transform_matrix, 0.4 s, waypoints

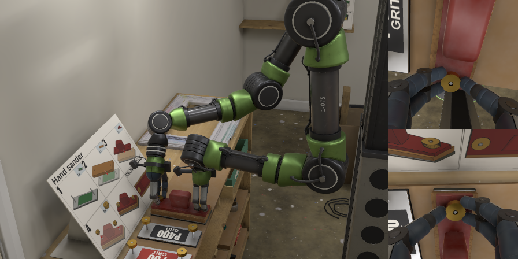R 521 128 922, -1 -1 -100, 9 -100 1, 17, tips 0 -17 144, 12 18 146, -12 17 146. L 378 125 922, 1 1 -100, 8 -100 -1, 17, tips 0 17 144, 12 -17 146, -12 -18 146. Base. Camera 36 1272 1781, 27 -85 -45, -96 -28 -3
right matrix: 0.996 0.086 -0.010 0.521 0.086 -0.996 -0.013 0.128 -0.011 0.012 -1.000 0.922; gripper: 0.017; thumb: 0.000 -0.017 0.144; index: 0.012 0.018 0.146; middle: -0.012 0.017 0.146
left matrix: 0.996 0.084 0.006 0.378 0.084 -0.996 0.007 0.125 0.007 -0.006 -1.000 0.922; gripper: 0.017; thumb: 0.000 0.017 0.144; index: 0.012 -0.017 0.146; middle: -0.012 -0.018 0.146
base: 0.000 0.000 0.000

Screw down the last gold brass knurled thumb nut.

right matrix: 0.854 -0.521 0.005 0.522 -0.521 -0.854 0.003 0.129 0.002 -0.005 -1.000 0.923; gripper: 0.002; thumb: 0.000 -0.009 0.141; index: 0.012 0.010 0.144; middle: -0.012 0.012 0.144
left matrix: 0.850 -0.527 0.002 0.378 -0.527 -0.850 -0.006 0.124 0.004 0.004 -1.000 0.924; gripper: 0.002; thumb: 0.000 0.009 0.141; index: 0.012 -0.010 0.144; middle: -0.012 -0.010 0.144
